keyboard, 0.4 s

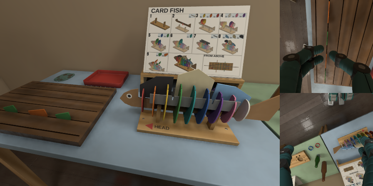R 276 -200 -15, 0 100 0, -85 0 53, 126, tips 0 -75 146, 12 74 147, -12 74 147. L -488 95 331, 0 100 -7, 18 7 98, 10, tips 0 14 146, 12 -13 146, -12 -13 147. Base. Head 32 32. Camera 284, 0 53 85, 100 0 0

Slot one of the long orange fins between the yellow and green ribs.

L> a64 f43 w5
